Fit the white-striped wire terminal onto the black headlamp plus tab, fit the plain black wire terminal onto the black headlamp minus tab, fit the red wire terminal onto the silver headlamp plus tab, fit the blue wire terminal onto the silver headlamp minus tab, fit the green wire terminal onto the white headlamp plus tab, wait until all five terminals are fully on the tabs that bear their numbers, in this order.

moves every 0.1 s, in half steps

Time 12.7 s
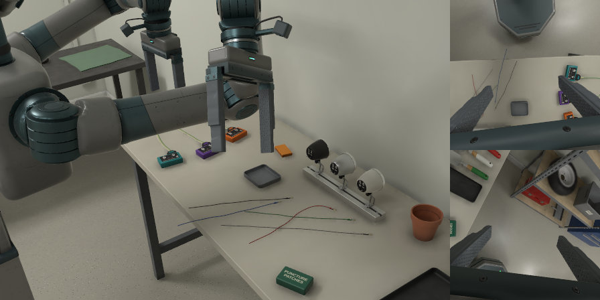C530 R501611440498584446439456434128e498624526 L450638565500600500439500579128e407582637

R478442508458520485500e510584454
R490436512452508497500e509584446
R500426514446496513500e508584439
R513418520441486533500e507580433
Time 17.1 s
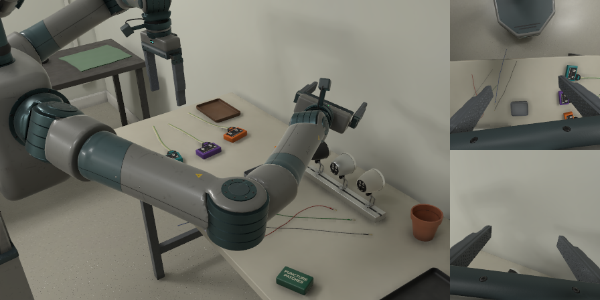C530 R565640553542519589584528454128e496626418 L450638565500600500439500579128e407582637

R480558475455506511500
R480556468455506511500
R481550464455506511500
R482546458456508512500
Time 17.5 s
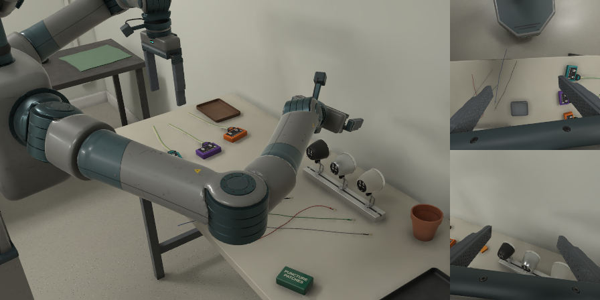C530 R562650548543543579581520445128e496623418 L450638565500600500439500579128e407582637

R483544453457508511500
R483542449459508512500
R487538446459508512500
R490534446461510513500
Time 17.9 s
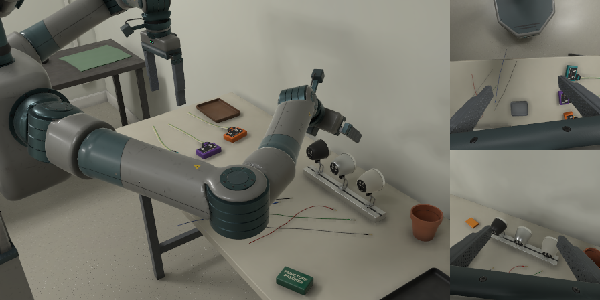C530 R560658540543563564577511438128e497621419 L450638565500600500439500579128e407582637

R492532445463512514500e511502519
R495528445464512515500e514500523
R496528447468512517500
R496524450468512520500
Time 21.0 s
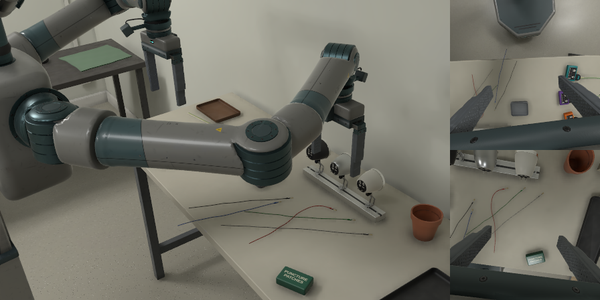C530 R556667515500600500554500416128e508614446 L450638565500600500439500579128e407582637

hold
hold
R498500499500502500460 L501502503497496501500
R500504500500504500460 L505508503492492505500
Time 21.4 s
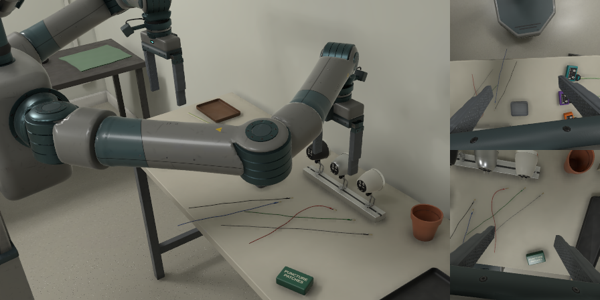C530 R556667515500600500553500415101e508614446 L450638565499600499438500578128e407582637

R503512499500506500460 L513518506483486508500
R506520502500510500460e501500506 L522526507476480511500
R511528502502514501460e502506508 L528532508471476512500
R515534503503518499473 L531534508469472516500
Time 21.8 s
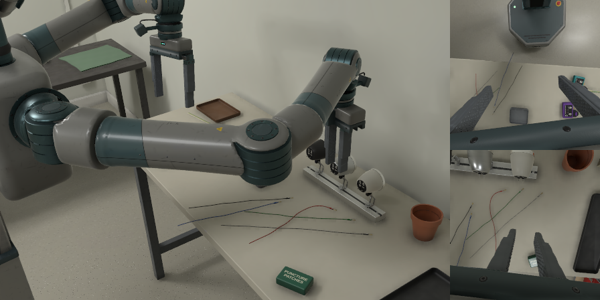C530 R558671515499600500548501412023e509614446 L454642566494599486429506571128e406589641

R519540500503520499500 L532534509469470516500
R522546500503522499500 L535534508468470517500
R523548501503524499500 L535534508467470514500
R522550502503524499500 L536536511466470516500
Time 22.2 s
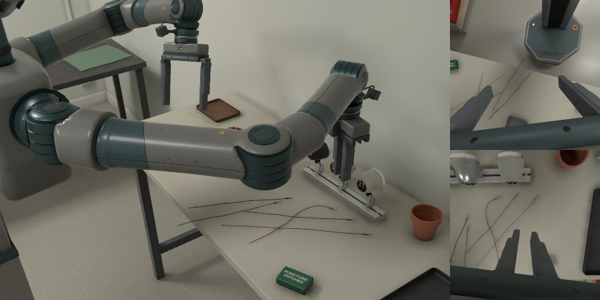C530 R562679515499600502536502407022e509618447 L461648568489593466418510556128e405601645

R522550502503526499500 L536534511467470514500
R522550502503524499500 L537534509467470514500
R523550501503526499500 L537532509467470514500
R523550501503524499500 L537532509466470516500
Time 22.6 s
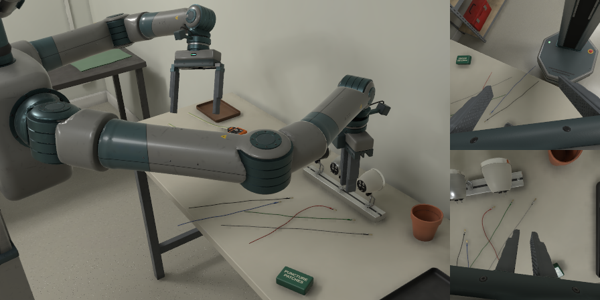C530 R566688516499600504522504403022e509622449 L467654569488584446408511538128e403613648

R523548501503524499500 L537532509466470516500
R522548502503524499500 L538532510466470516500
R522548502503526499500 L538530510469470516500
R521550501503526499500 L540530512469470516500
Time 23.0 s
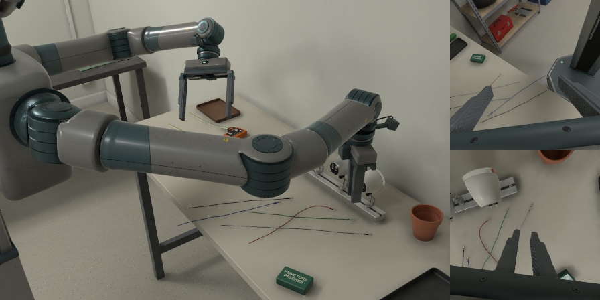C530 R570696516500600505508505400022e509626452 L474659571491571430402508520128e401624649

R523550501503524499500 L539530513469470516500
R523550501503524499500 L539530513466470516500
R522550502503524499500e501520532 L541530514466470516500
R521548501503524499500 L542530513466470516500
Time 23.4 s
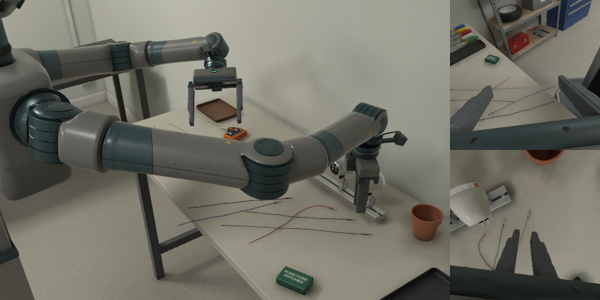C530 R575705516500600507494507400022e509630456 L481665573498555417400500502128e399635648

R519546500501520498500 L542530513466470516500
R514544500501516498500 L542530513467470514500
R511542502501512498500 L542530515469470516500
R507540500501510498500 L544528516469470516500
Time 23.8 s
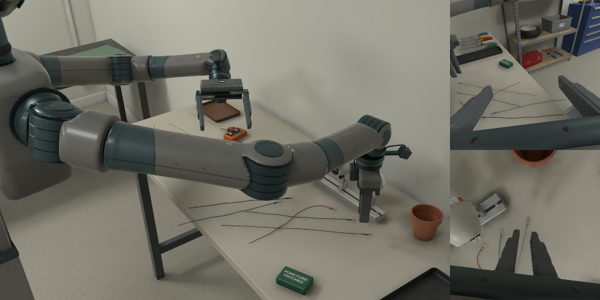C530 R578713516501600507485507401022e509633460 L489670576509539408401490486128e398646646

R503538499 L544528516466470516500
R500532500 L544528516466468516500
R497526501500502500500 L541528517469470516500
R497520501 L539526518471472515500
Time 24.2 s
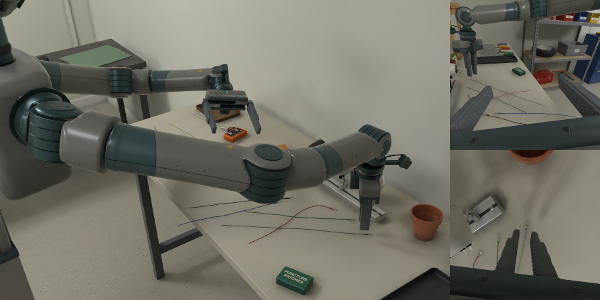C530 R578719516501600508483508402022e509636461 L496674578521524405406478474128e396655642

R497512501 L531520515476478511500
R497508501 L522514510483484508500
L511508505491490503500
hold
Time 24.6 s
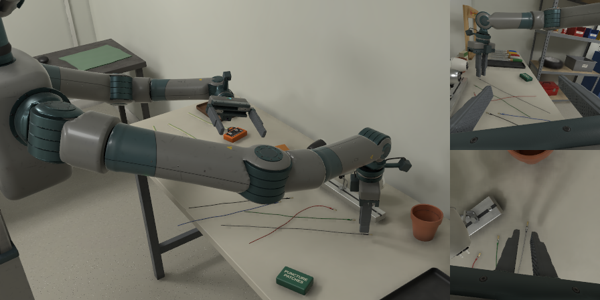C530 R578721517501600508482508402022e509637462 L501678580530515406410470467128e395661640

hold
hold
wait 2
L494496498
L493494500
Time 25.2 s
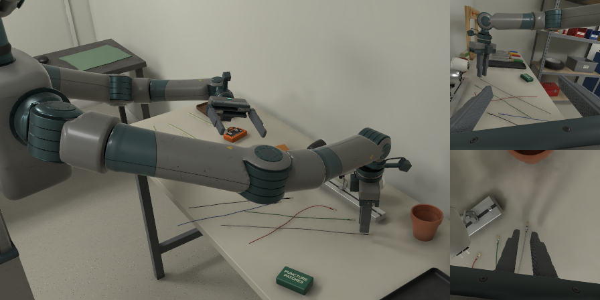C530 R578721517501600508482508402022e509637462 L501678580530514406411470467128e395661640

hold
hold
L496496500
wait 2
R497506498500500500491
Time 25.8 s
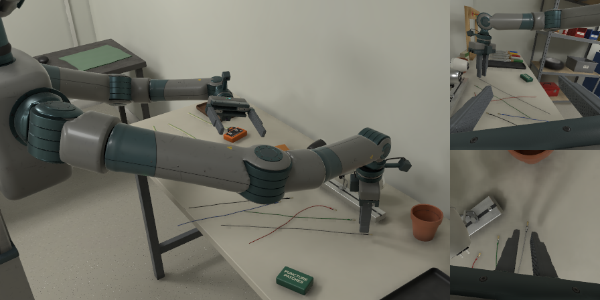C530 R578721517501600508482508402022e509637462 L500677580530514406411470467128e394661640

R497516498
R496526500
R496526500
R496520500
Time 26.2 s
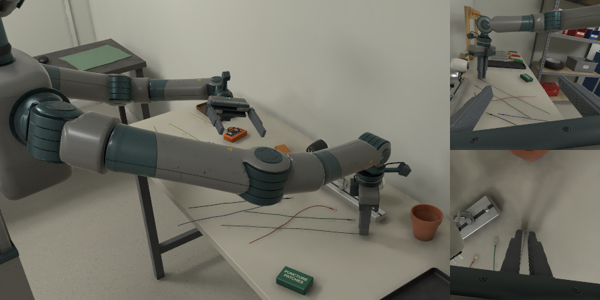C530 R578725516501600508482508402013e508639464 L500677580530514406411470467128e394661640

R497512501
hold
hold
hold
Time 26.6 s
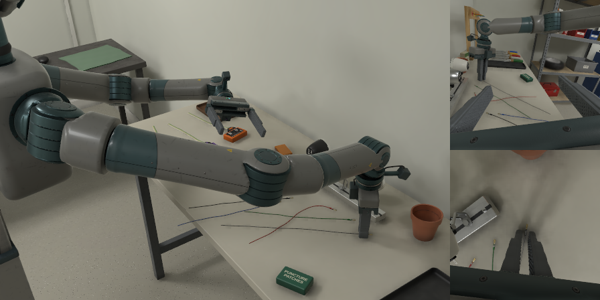C530 R578727517501600508482508402013e508640464 L500677580530514406411470467128e394661640

R497496498501500498495
hold
hold
hold
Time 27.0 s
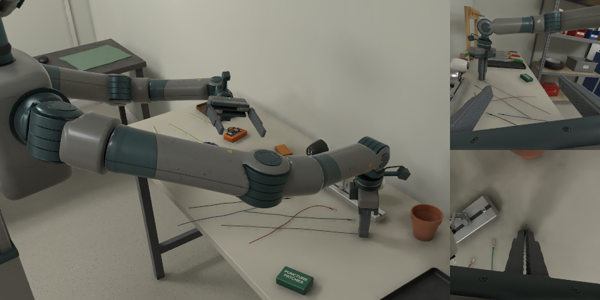C530 R578727516501600508482508402005e508640463 L500677580530514406411470467128e394661640

hold
hold
R497498501500500500495
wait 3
R494492501
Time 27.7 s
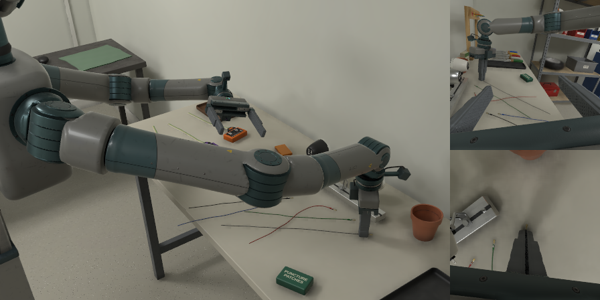C530 R578727516501600508482508402002e508640463 L500677580530514406411470467128e394661640

R493486503
R491472511498496499500
R483452522500490500500
R472436544500482500500e510470511
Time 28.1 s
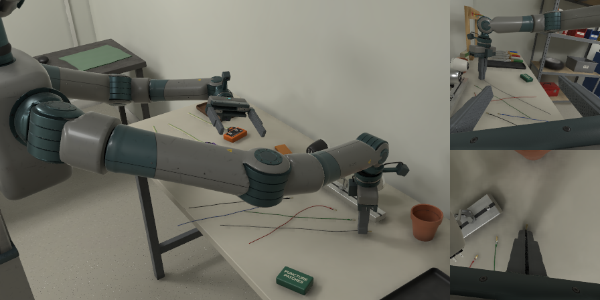C530 R578725517502600508483508402002e508639463 L500677580530514406411470467128e394661640

R460426567500474500500
R448432585500466500500
R436444599500464500500
R431458608499462502500
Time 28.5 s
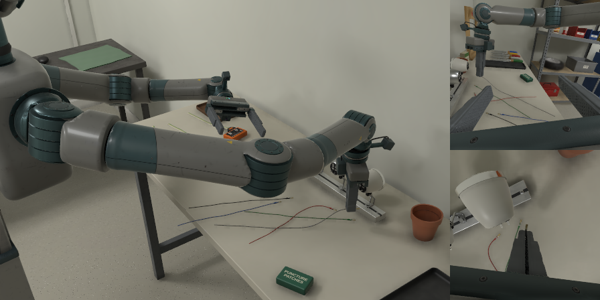C530 R571714528501600508499508400002e510634464 L500677580530514406411470467128e394661640

R426468614499462502500
R425472613499462502500e504494571
R424474615500462500500e503492573
R424474615502464501500e501490577
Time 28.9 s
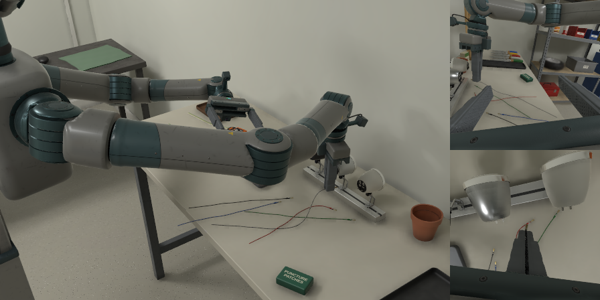C530 R558708549498600507523507403002e510633474 L500677580530514406411470467128e394661640

R424476615502464501500
R426476614502464501500
R430476612500464500500
R442480598500468500500
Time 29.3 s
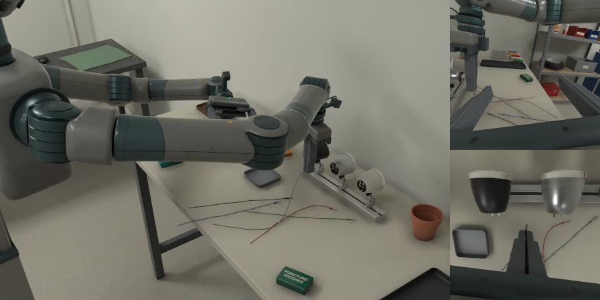C530 R546705568496600507543508410002e510632487 L500677580530514406411470467128e394661640

R461486579500476500500
R479490555501486498500
R494494532501492498500
R502496516
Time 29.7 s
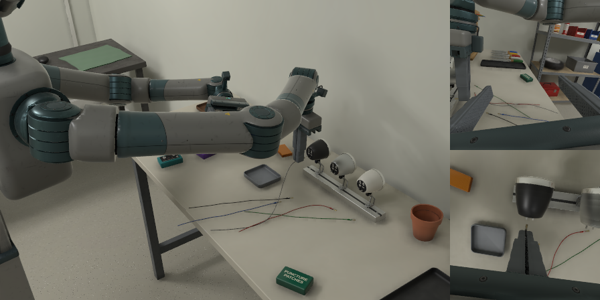C530 R541703579496600507552508415002e508631497 L500677580530514406411470467128e394661640

hold
hold
hold
hold
R497498501
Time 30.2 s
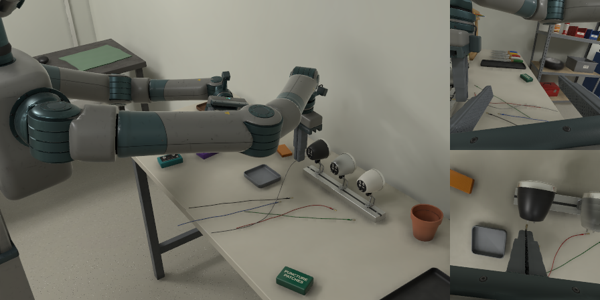C530 R542703580496600507553508416002e508631498 L500677580530514406411470467128e394661640

R500498500499500502500
R502498501
R502498504
R502498504
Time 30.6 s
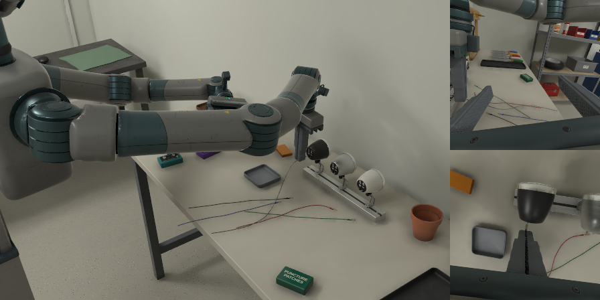C530 R543703580495600506553508416002e508631499 L500677580530514406411470467128e394661640

R505498503
R507496507501500498500
R511496509
R514496511502500497500
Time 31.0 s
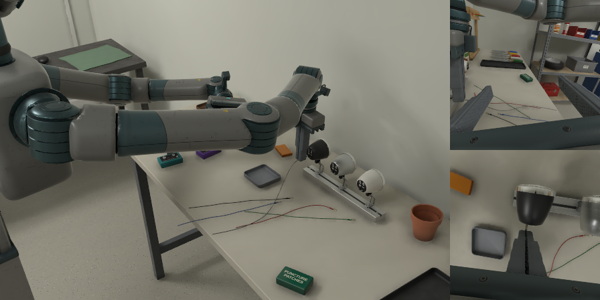C530 R544703580494600506553508415002e507631501 L500677580530514406411470467128e394661640

R519498515503500495500
R519498515
R519498512
R517496511
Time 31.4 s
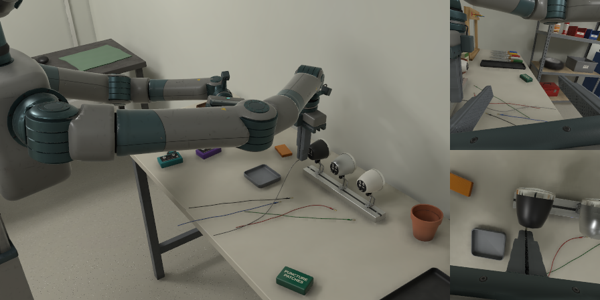C530 R544703581494600505553508416002e506631504 L500677580530514406411470467128e395661640

R515496510
R507496507
R501496503503502495500 L500500500
R496496500
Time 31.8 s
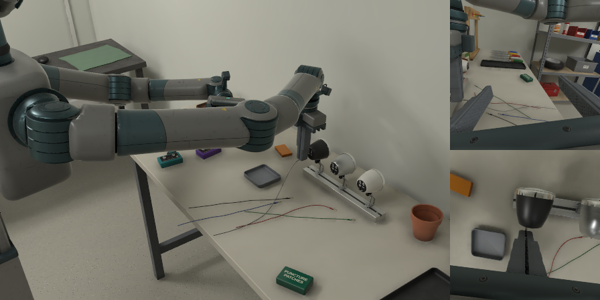C530 R544703581494600505553507415002e506631503 L500677580530514406411470467128e395661640

R494496498
R494496498 L496498500
R494496498
hold
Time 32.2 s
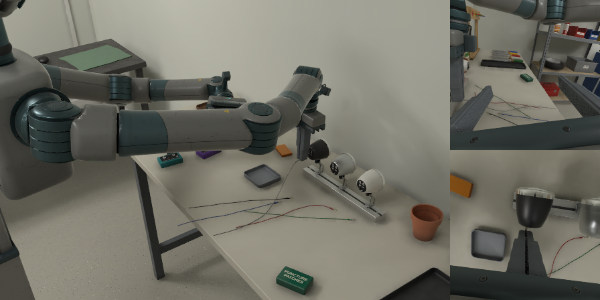C530 R544703581496600506552508415002e507631501 L501677581530514406411470467128e394661640

hold
hold
R494496498500498500510
R494496498499498502506
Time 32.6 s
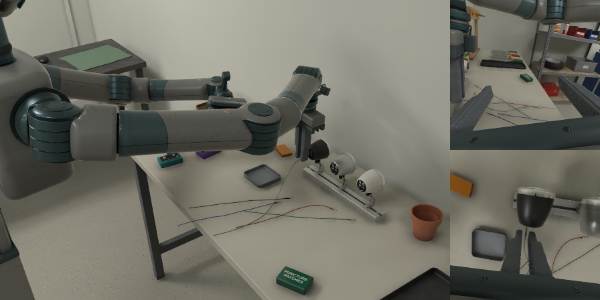C530 R544703581496600507553508415012e507631500 L500677580530514406411470467128e394661640

hold
R498498499500500500500
R497498501
R496494500e500490507
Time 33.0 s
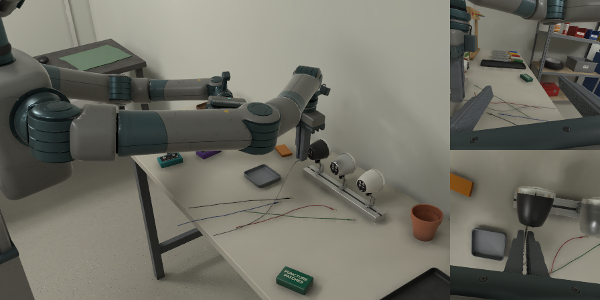C530 R544703581495600506553508416006e507631501 L500677580530514406411470467128e394661640

R495486497500502500500e500490507
R493474488500506500500e503488495
R489466476500514500515e508488477
R476466452500524500500
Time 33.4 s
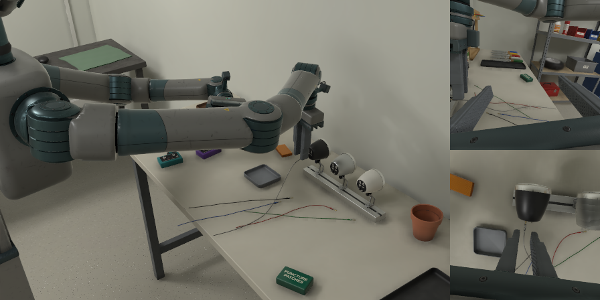C530 R543699579496600507549508413021e508629498 L500677580530514406411470467128e394661640

R465474428500532500500
R454492409500538500500
R450512404500542500500
R454542416500544500500
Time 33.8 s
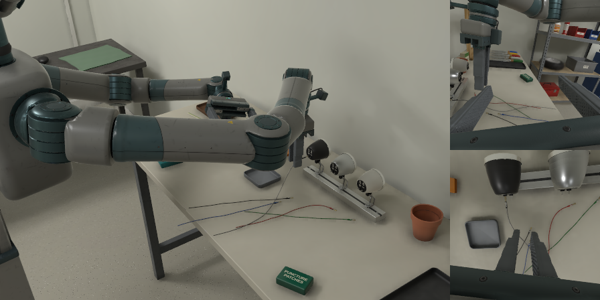C530 R536699565498600507529508405021e511629481 L500677580530514406411470467128e394661640

R464568434501542503500
R475588458501536503500
R485594476499528502500e489544484
R488584492500516500500e492536502
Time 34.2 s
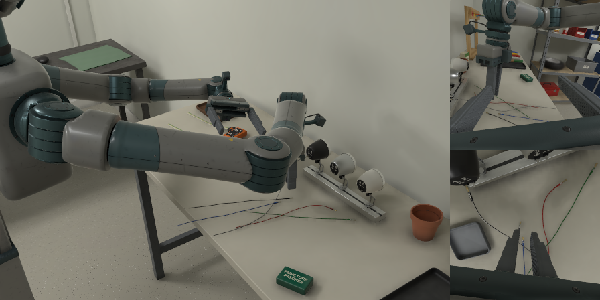C530 R533711558499600508511508401021e510636471 L500677580530514406411470467128e394661640

R488566504500508500500
R485544516
R482524524
R482510524
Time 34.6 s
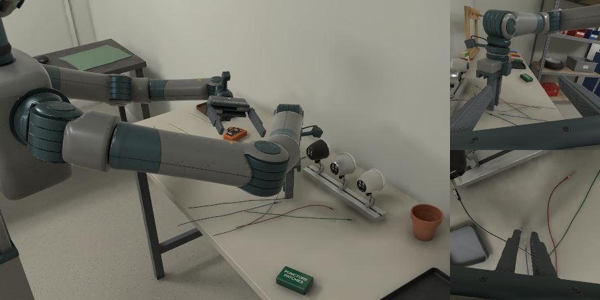C530 R531721560499600508507508401021e509640473 L500677580530514406411470467128e394661640

R484502521
hold
hold
hold
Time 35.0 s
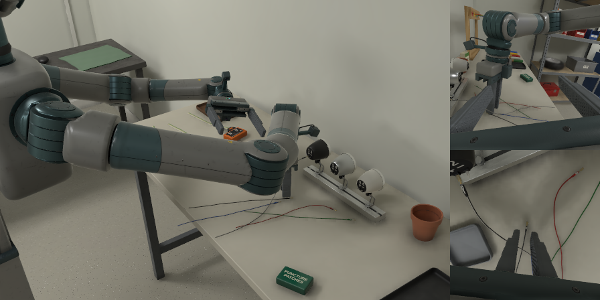C530 R530721562499600508507508401021e508641475 L500677580530514406411470467128e394661640

hold
R497506501500502500491
R497516501
R496526500
R496526500
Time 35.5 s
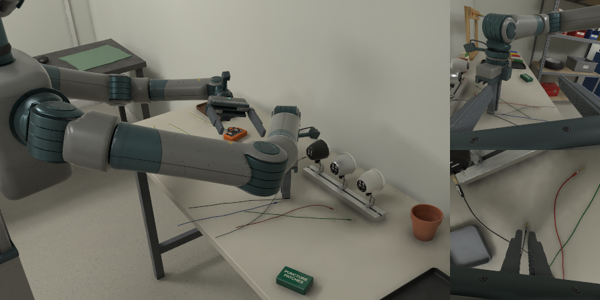C530 R530723562499600508507508401012e508642475 L500677580530514406411470467128e394661640

R497520501
R497512501
R497506501
hold
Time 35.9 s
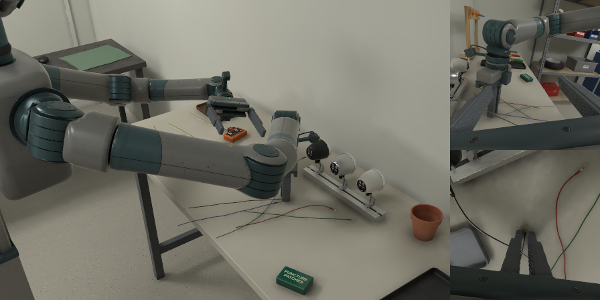C530 R530727562499600508507508401012e508644475 L500677580530514406411470467128e394661640

hold
R497498501500500500495
hold
hold
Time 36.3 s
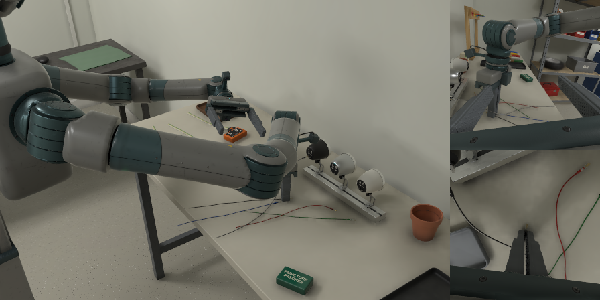C530 R529727562499600508507508401005e508644476 L500677580530514406411470467128e394661640

hold
R497498501
hold
R497500501
hold
hold
R497500501501500498495
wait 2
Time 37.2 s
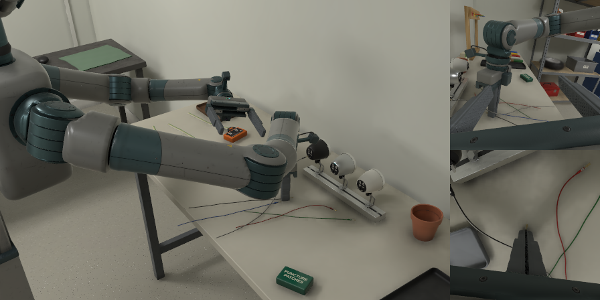C530 R529727562500600508507508401002e508644475 L500677580530514406411470467128e394661640

hold
R498496499
R498490499
R498470499500496500500
R499444502499488502500
R500414504499478502500
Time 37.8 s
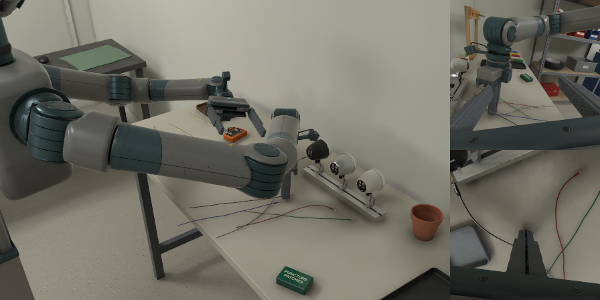C530 R530723562499600508509508401002e508643475 L500677580530514406411470467128e394661640

R501390506501470503500e513446509
R507382512501462503500e514440516
R514388519501460503500 Le508494498
R529410536500458504500
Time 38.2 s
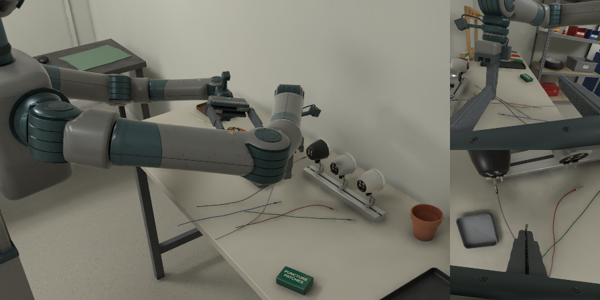C530 R531706564496600508528509404002e510633476 L500677580530514406411470467128e394661640

R546440554500458504500
R556470565501462503500
R555494562502470501500
R545504548501480498500
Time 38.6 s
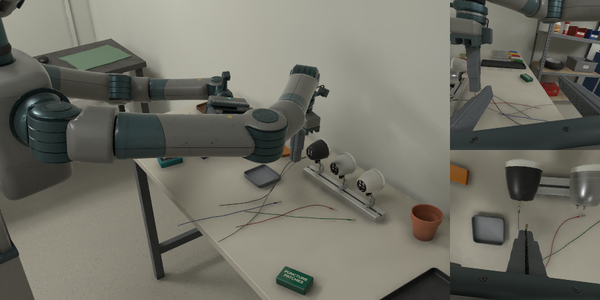C530 R539699573491599507548510413002e510629490 L500677581530514406411470467128e394661641

R528508527501488498500
R513506513
hold
hold
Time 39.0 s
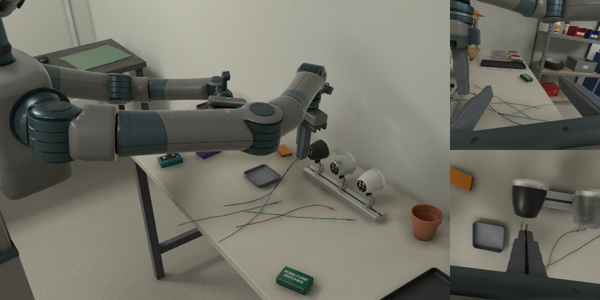C530 R543700577491599507553511416002e508629497 L500677580530514406411470467128e394661641

hold
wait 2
R498504499
R497508498499500502500
R496514500
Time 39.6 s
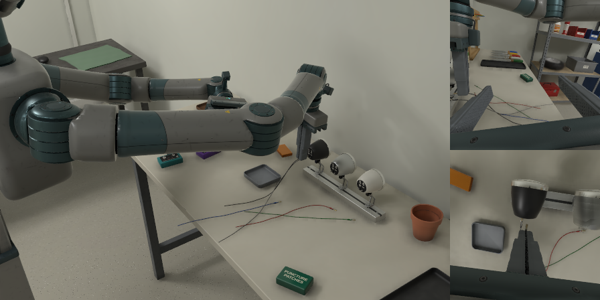C530 R543701577491599507552510416002e508630497 L500677580530514406411470467128e394661641

R497514501499500502500
hold
R499504502
R499500502
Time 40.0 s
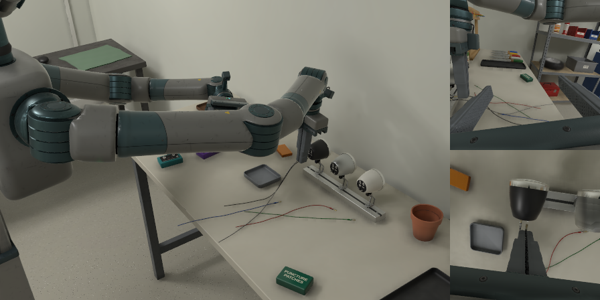C530 R544703577490599506552511415002e508631498 L500677580530514406411470467128e394661641

R499498502
R502498501
R503498502
R505496503
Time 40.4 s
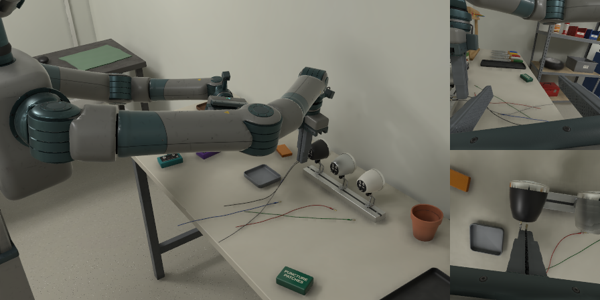C530 R544703577490599506552511416002e508631499 L500677580530514406411470467128e394661641

R506496506
R507498507502500497500
R511498509503500495500
R516498512506500494500
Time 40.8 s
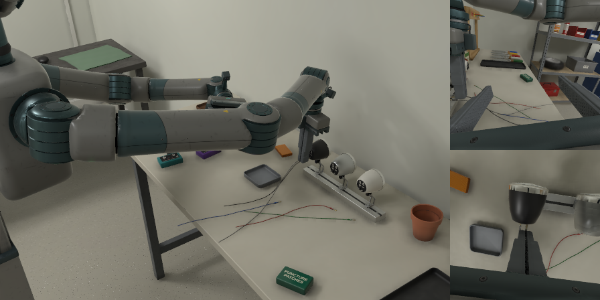C530 R545703578490599506552510416002e507631500 L500677580530514406411470467128e394661641

R521498516508500495500
R522498517
R521498516508502495500
R521498516509502494500
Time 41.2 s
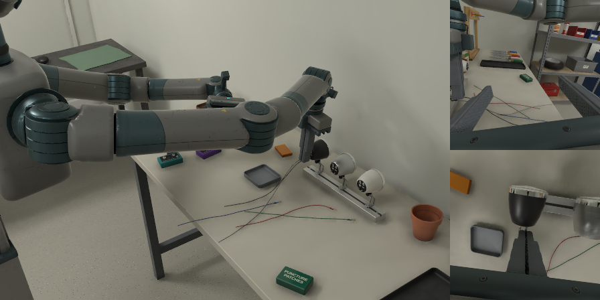C530 R546703578489599507553512416002e506631502 L500677580530514406411470467128e395660640

R516498512 L502500501
R507498507506502494500 L500500500
R501496503505502496500
R496496500
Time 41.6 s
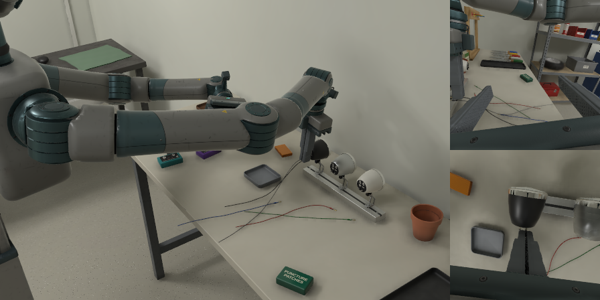C530 R546703579489599509552513416002e507632501 L500677580530514406411470467128e395660640

R494496498
R491496499501500498500 L496498500
hold
R493496500 L496496500
